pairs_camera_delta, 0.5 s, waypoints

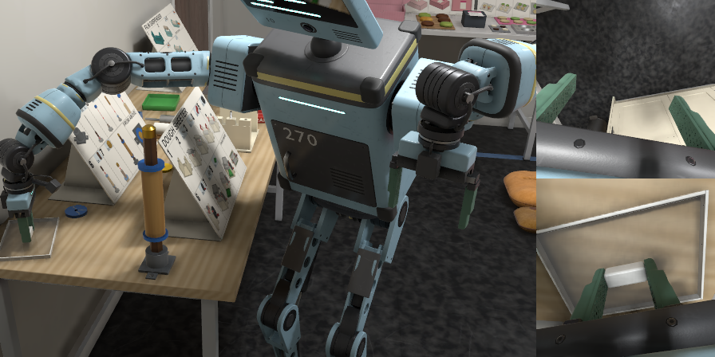R -596 132 1604, -1 89 45, 17 45 -88, 43. L 263 51 1067, -3 89 45, 84 26 -47, 110. Base. Camera 887, 3 -89 -45

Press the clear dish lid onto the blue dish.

R: position x=+30 y=-81 z=-30 rotation rx=-0.1 ry=+0.0 rz=+0.0 grip=-10 | L: position x=+0 y=+0 z=+0 | base forward=+0 left=+0 turn_left=+0.0
